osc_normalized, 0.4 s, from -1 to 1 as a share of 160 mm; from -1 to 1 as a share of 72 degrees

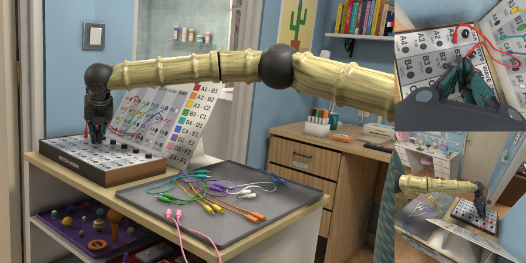R 1066 47 896, 50 -25 -83, -46 -89 0, 5. Base. Camera -20 678 1217, 69 -68 -23, -69 -72 8

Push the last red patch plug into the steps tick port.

[0.005, 0.000, 0.085, -0.002, -0.010, 0.000, 1.00, 0.000, 0.000, 0.000]
